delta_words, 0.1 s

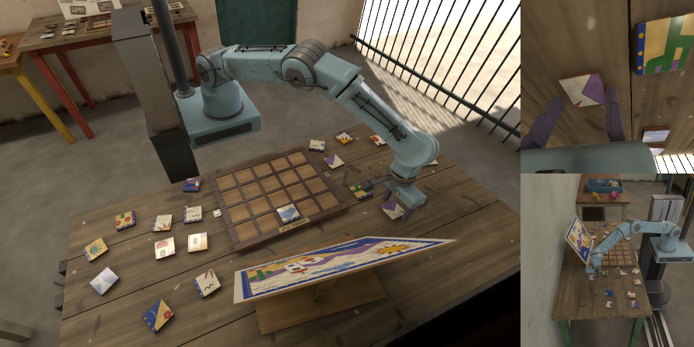R 344 629 449, -1 100 -1, -42 0 91, 62. Base. Camera 656, -3 75 66, 100 4 0

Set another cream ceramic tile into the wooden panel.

R down 10 tipaway 0
